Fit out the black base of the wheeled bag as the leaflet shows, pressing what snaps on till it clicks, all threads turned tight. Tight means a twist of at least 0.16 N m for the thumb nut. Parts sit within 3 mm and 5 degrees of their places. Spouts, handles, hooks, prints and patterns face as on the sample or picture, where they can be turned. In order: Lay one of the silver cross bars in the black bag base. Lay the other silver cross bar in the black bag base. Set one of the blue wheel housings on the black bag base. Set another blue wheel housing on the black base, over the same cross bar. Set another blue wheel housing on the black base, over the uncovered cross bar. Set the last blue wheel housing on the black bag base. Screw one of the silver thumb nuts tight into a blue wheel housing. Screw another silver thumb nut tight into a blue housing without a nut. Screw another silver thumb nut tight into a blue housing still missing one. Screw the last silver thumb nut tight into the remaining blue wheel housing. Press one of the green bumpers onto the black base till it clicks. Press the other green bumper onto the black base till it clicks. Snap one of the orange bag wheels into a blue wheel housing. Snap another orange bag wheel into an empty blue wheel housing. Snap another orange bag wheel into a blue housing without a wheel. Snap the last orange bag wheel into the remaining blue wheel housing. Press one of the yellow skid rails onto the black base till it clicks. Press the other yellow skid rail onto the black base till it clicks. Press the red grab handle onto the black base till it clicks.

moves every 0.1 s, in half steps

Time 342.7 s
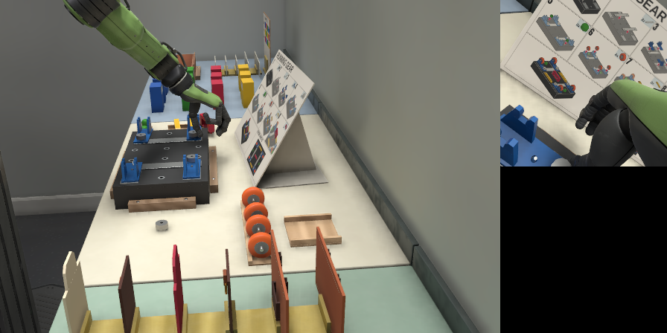C523 R474624591502600500599498516034t512523624i524572625m506572625r490540566e425531532

hold
R494498497500498500500t502495500
R484500493500498503500t502495501
R476500494500496503500t503495501
R472500501499496504500
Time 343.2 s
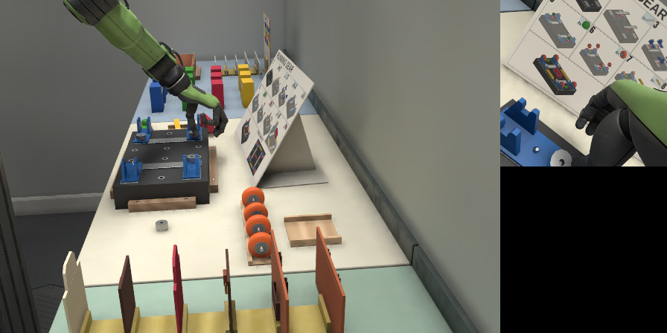C523 R472624590501600500598499518035t512521624i524572625m506572625r490540566e425530531

R472500512500496503500t504496501
R475500520500496503500t505497500
R485500527500496500500t505500500
R495500531500496500500t505502500
